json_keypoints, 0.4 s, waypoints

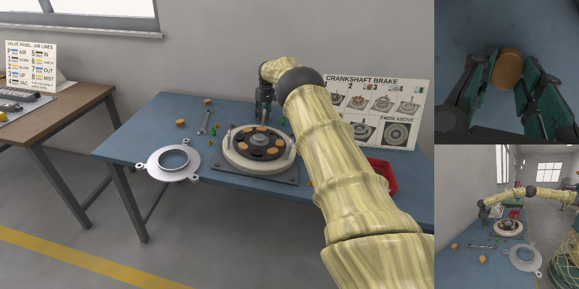R 1005 -519 32, -1 -1 -100, -8 100 -1, 32. Base. Camera 133 -25 608, 75 -22 -62, -28 -96 0
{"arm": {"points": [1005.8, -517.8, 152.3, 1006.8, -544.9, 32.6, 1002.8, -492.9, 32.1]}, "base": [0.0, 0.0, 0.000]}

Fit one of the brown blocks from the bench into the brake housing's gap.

{"arm": {"points": [1005.2, -517.2, 168.4, 1005.2, -528.5, 48.5, 1003.6, -508.6, 48.3]}}
